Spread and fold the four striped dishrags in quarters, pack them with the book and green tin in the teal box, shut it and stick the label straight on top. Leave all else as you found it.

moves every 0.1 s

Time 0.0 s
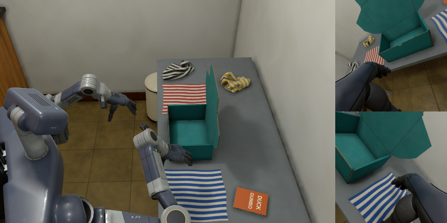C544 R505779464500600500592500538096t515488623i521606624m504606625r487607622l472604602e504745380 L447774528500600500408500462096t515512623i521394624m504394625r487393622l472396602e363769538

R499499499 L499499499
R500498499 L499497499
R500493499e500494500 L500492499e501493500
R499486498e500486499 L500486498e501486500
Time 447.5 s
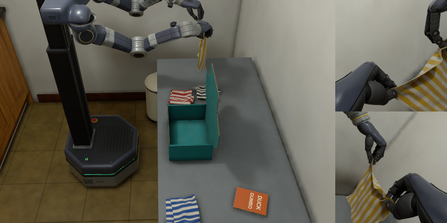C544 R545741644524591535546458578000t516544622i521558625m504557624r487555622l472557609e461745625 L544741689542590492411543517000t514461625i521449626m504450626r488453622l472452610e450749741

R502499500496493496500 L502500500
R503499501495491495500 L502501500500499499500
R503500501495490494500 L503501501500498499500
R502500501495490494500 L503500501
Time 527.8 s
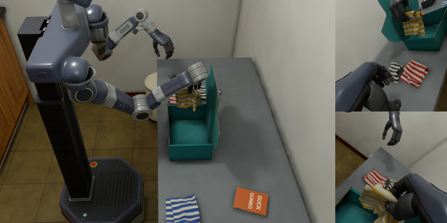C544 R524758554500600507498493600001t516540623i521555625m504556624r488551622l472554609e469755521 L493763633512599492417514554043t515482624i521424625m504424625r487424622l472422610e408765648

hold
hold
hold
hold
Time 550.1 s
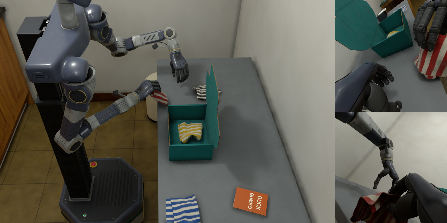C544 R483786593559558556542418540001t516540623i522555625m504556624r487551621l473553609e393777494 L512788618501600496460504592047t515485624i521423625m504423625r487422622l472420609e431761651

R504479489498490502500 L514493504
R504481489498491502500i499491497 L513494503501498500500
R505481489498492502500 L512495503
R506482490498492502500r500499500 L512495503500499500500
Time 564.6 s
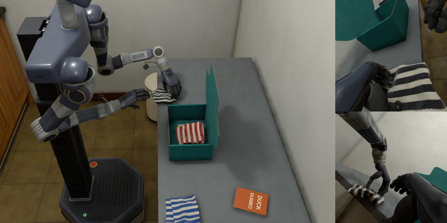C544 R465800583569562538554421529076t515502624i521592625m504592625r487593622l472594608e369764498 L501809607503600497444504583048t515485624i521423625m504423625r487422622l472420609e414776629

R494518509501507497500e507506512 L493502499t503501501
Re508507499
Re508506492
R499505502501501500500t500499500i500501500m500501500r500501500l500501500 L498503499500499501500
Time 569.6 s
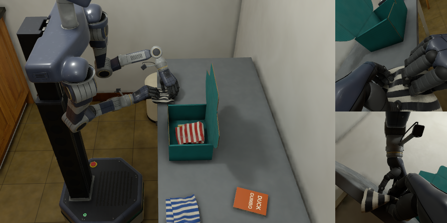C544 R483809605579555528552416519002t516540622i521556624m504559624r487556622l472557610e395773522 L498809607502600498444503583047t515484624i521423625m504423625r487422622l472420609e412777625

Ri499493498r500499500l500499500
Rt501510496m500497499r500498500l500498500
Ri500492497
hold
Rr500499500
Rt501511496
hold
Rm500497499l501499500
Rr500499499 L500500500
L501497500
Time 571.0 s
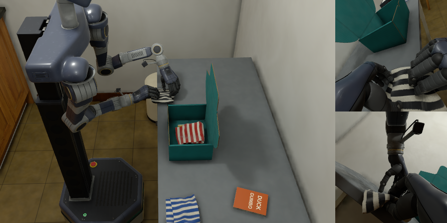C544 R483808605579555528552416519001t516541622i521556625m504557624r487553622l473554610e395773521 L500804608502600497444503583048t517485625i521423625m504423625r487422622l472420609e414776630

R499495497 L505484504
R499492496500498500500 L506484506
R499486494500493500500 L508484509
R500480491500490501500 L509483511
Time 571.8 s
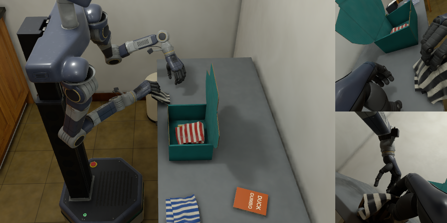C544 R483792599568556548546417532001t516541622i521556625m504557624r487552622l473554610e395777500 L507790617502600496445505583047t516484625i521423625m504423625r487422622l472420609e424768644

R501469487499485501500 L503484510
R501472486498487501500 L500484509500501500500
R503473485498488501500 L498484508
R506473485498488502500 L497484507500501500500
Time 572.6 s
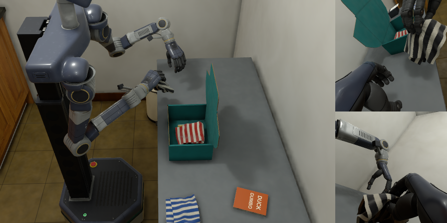C544 R488767588541564565535423554001t516541622i521556625m504557624r487552622l473554610e403780493 L507776625503600495447506584047t516484625i521423625m504423625r487422622l472420609e426762652

R514475483494489504500 L494486505500501500500
R514477483494489504500 L494486504
R514481483493490503500 L494488503500501500500
R514485483493491502500 L495490502
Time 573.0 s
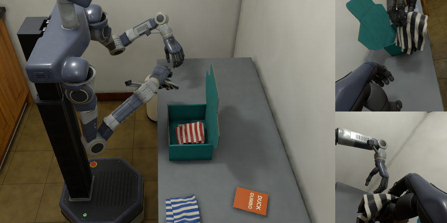C544 R494757580527572564529431566001t516541622i521556625m504557624r487552622l473554610e421781496 L504771627503600495448506585047t516484625i521423625m504423625r487422622l472420609e427760654

R514490484493492502500e541495497 L495492501
R514494484492492502500 L495493499
R514495484491493501500 L495494498
R514495485491493501500 L495494499e498496504
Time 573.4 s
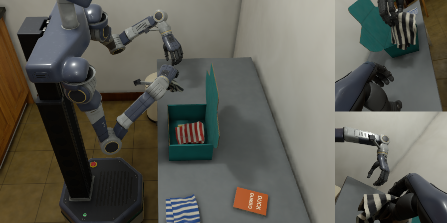C544 R500754573517580557522440577001t516541622i521556625m504557624r487552622l473554610e438778494 L503768627503600495448506585047t516484625i521423625m504423625r487422622l472420609e426759654

R514496485491493501500 L495494499
R515497485490493501500 L496495499
R516497485490493501500 L496495499
R517497485490493502500 L496495499
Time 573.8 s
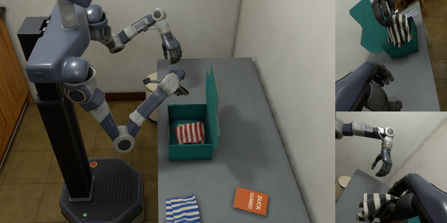C544 R507753566510588546514453587001t516541622i521556625m504557624r487552622l473554610e453772491 L501766627503600495448506585047t516484625i521423625m504423625r487422622l472420609e425758656

R517497485489494502500 L495496499
R517497486489494501500 L495497499
R515497487490495501500 L496497499
R514498488490495501500 L497497499
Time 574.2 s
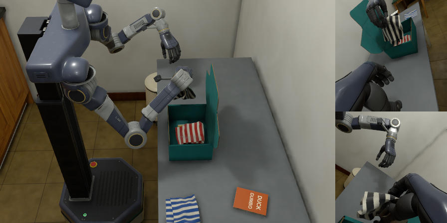C544 R514752560504595532506468595001t516541622i521556625m504557624r487552622l473554610e466763489 L500764627503600495448506585047t516484625i521423625m504423625r487422622l472420609e425758656

R513499489491495501500 L497498499
R512498490492496500500 L497498499
R510498492493497500500 L497499499
R508499493494498500500 L497499499
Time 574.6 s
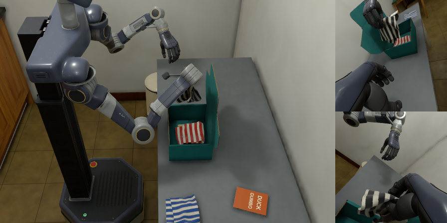C544 R520752555501598519501481598001t516541622i521556625m504557624r487552622l473554610e473755489 L499764627503600495448506585047t516484625i521423625m504423625r487422622l472420609e424758656

R506500494496498500500
R504499496497498500500 L498499499
R502499497498499500500
hold
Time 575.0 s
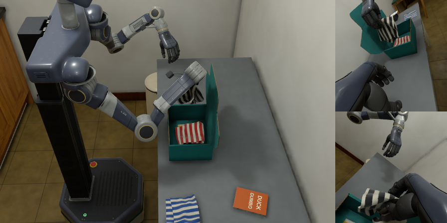C544 R522752553500599514498486599001t516541622i521556625m504557624r487552622l473554610e476752489 L498764627503600495448506585047t516484625i521423625m504423625r487422622l472420609e424758656

hold
R499499499500500500500
hold
hold
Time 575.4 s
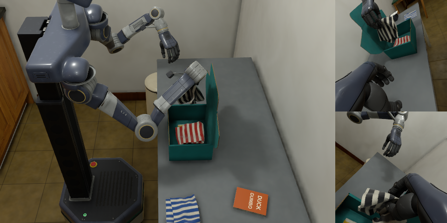C544 R523752553500599514498486599001t516541622i521556625m504557624r487552622l473554610e476752489 L498764627503600495448506585047t516484625i521423625m504423625r487422622l472420609e424758656

hold
hold
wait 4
R499502499
R500505499
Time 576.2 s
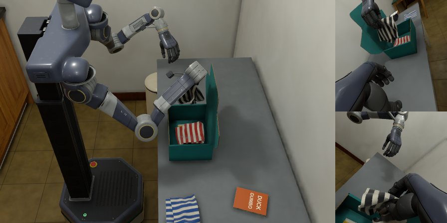C544 R523752553500599514498486599001t516541622i521556625m504557624r487552622l473554610e476752489 L498764627503600495448506585047t516484625i521423625m504423625r487422622l472420609e424758656

R501507499499500500500
R502508499
R502511499499500500500
R502513498499500500500
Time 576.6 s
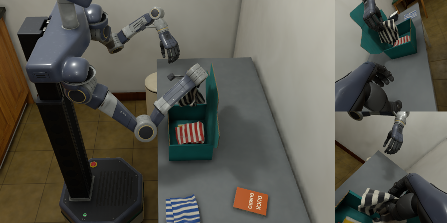C544 R524756553500599513498487599001t516541622i521556625m504557624r487552622l473554610e475753489 L498764627503600495448506585047t516484625i521423625m504423625r487422622l472420609e424758656

R503515498499500500500
R503517498
R503518498499500500500
R502518497
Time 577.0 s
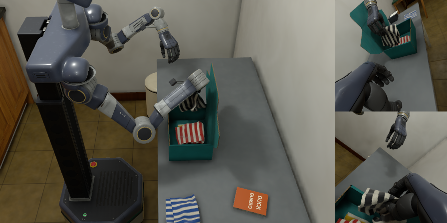C544 R526764553499599511498489599001t516541622i521556625m504557624r487552622l473554610e473755489 L498764627503600495448506585047t516484625i521423625m504423625r487422622l472420609e424758656

R501519497
R501519497
R501519496
R501520496
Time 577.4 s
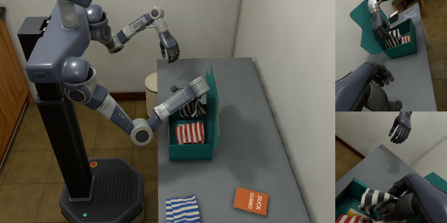C544 R527773552499599511498489599001t516541622i521556625m504557624r487552622l473554610e470758489 L498764627503600495448506585047t516484625i521423625m504423625r487422622l472420609e424758656

R500519496
R500518496
R499517494
R497516493
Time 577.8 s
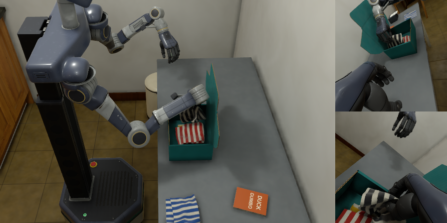C544 R527781550499599511498489599001t516541622i521556625m504557624r487552622l473554610e467761488 L498764627503600495448506585047t516484625i521423625m504423625r487422622l472420609e424758656

R494514490
R492513487
R491512485501500500500
R492512484
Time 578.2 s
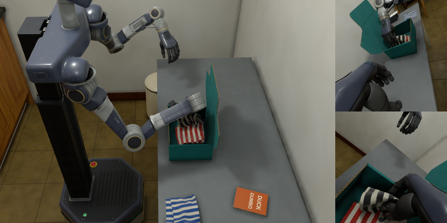C544 R524788545499599511498489599001t516541622i521556625m504557624r487552622l473554610e462765486 L498764627503600495448506585047t516484625i521423625m504423625r487422622l472420609e424758656

R495511482501500500500
R497510481
R499509480
R500509480501500500500
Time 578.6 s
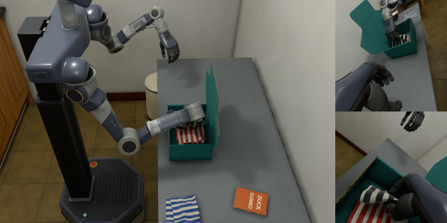C544 R523792537500599512498488599001t516541622i521556625m504557624r487552622l473554610e458768484 L498764627503600495448506585047t516484625i521423625m504423625r487422622l472420609e424758656

R499509482
R499510486
R500510491501500500500e498500495
R501511495502500500500
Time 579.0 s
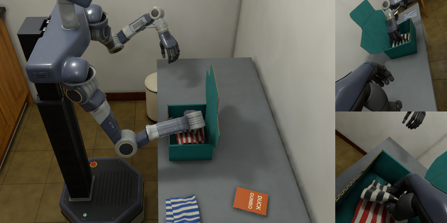C544 R523797531499599514498486599001t516541622i521556625m504557624r487552622l473554610e456769482 L498764627503600495448506585047t516484625i521423625m504423625r487422622l472420609e424758656

R502511497503500500500i499491497
R502510498503500500500
R502508498502500500500
R501505499502500500500
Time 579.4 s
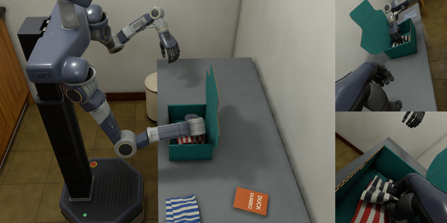C544 R524802530499598518498482598001t516540622i520556625m504557624r487552622l473554610e455769482 L498764627503600495448506585047t516484625i521423625m504423625r487422622l472420609e424758656

R500502499
hold
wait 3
Rt501506498i500495498m500499500r500503500l499502500
Rt500497501i501502500m500503501r500508500l500506500
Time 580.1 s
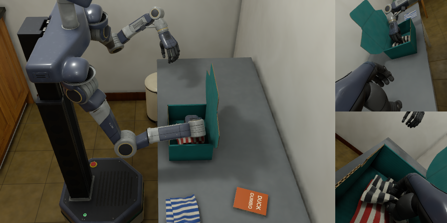C544 R524802530499598519498481598001t516540622i520556625m504557624r487553621l473555610e455769482 L498764627503600495448506585047t516484625i521423625m504423625r487422622l472420609e424758656

Rt499491502i501507500m500506501r500509500l499510500
Rt499490502i500507501m500506501r500508500l499509500
Rl500506500
Rt500497500i500502500
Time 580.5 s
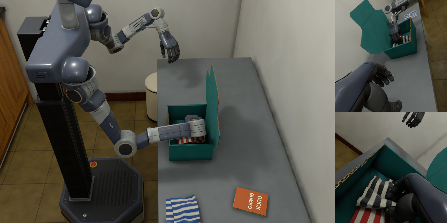C544 R524802530499598519498481598017t515531625i521563626m504563625r487563621l472565610e455769482 L498764627503600495448506585047t516484625i521423625m504423625r487422622l472420609e424758656

hold
Rt500497500i500503500m500503500r500503500l500503500
Rt500493500i500507500m500507500r500507500l500507500
hold
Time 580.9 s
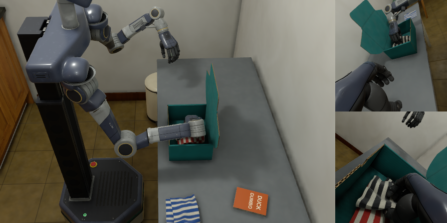C544 R524802530499598519498481598027t515526624i521568625m504568625r487568621l472571610e455769482 L498764627503600495448506585047t516484625i521423625m504423625r487422622l472420609e424758656

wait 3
Rt500498500i500502500m500501500r500502500l500501500
hold
Ri500501500
R499499497499500499500
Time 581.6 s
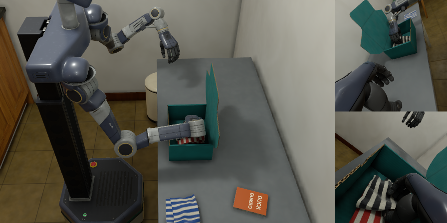C544 R524802530499598519498481598034t514522624i521572625m504571626r487571621l472573610e455769482 L498764627503600495448506585047t516484625i521423625m504423625r487422622l472420609e424758656

R499498493497500499500
R500495489496500500500
R500493486495500500500
R500490483494499499500
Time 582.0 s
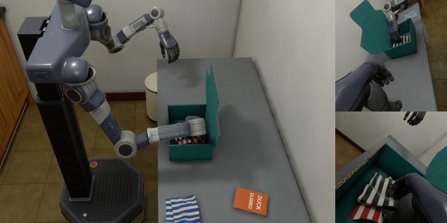C544 R525801526500599513498487599034t514522624i521572625m504571626r487572621l472573610e456768480 L498764627503600495448506585047t516484625i521423625m504423625r487422622l472420609e424758656

R500486483494499499500
R499483488496501500500
R498480496
R497477501500501500500
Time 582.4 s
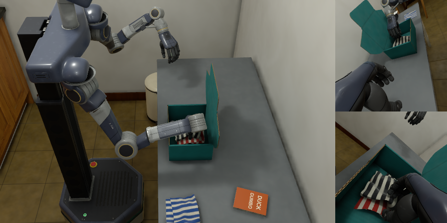C544 R525794521500600507498493600034t514522624i521571625m504571626r487572621l472573610e457767478 L498764627503600495448506585047t516484625i521423625m504423625r487422622l472420609e424758656

R497476503501502500500t501499500i500501500m500502500r500501500l500502500
R496476503502503500500
R494477503502504500500t500497500i500503500m500503500r500503500l500503500
R492479502502505500500
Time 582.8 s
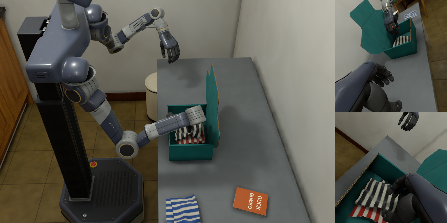C544 R523783522501600509503491600037t515521624i521573625m504573626r487573621l472576610e458766478 L498764627503600495448506585047t516484625i521423625m504423625r487422622l472420609e424758656

R491480501503506500500t500496500i500504500m500503500r500504500l500503500
R489480501504507500500
R487480501505508499500t500497500i500503500m500504500r500504500l500504500
R485480501506509499500i500502500
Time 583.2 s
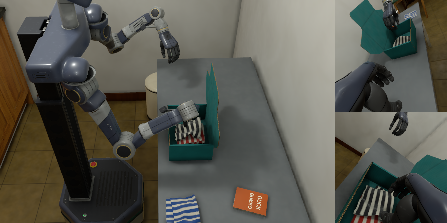C544 R519774523503599515513485598045t515517624i521577625m504577626r487577621l472579610e454769479 L498764627503600495448506585047t516484625i521423625m504423625r487422622l472420609e424758656

R483481501506510499500t500497500i500503500m500503500r500503500l500503500
R484484501505509499500
R486488500505508500500t500498500i500502500m500502500r500502500l500502500
R489491500504506500500
